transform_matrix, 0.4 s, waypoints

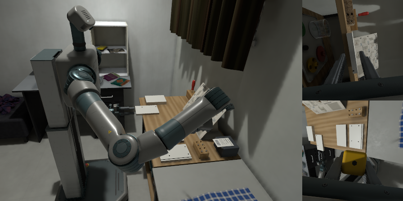R 572 -408 393, 0 54 -84, -14 -83 -54, 42. L 353 338 8, 100 1 0, 0 0 100, 40. Base. Camera 263 -1051 909, 15 86 -50, 99 -15 4
right matrix: 0.991 -0.137 0.000 0.572 -0.115 -0.831 0.544 -0.408 -0.075 -0.539 -0.839 0.393; gripper: 0.042
left matrix: -0.007 0.001 1.000 0.353 1.000 0.000 0.007 0.338 0.000 1.000 -0.001 0.008; gripper: 0.040
base: 0.000 0.000 0.000

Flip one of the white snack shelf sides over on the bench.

right matrix: 0.991 -0.137 0.000 0.572 -0.115 -0.831 0.545 -0.408 -0.075 -0.540 -0.839 0.394; gripper: 0.032
left matrix: -0.004 0.008 1.000 0.406 1.000 0.011 0.004 0.338 -0.011 1.000 -0.008 0.009
